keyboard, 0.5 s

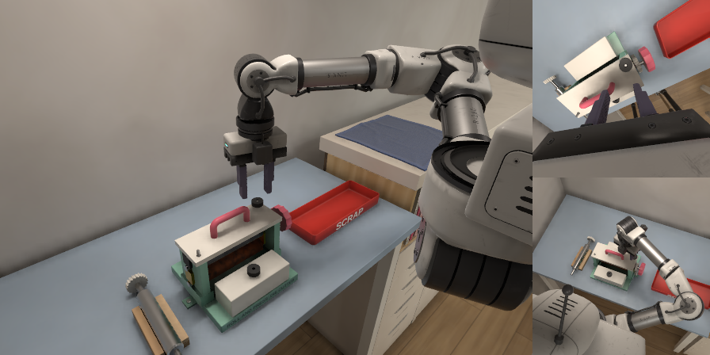R -20 353 565, -1 100 -1, 92 1 39, 42. Base. Camera 555, 0 50 87, 100 0 0

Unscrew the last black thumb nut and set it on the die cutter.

> d1 f3 w26 e54
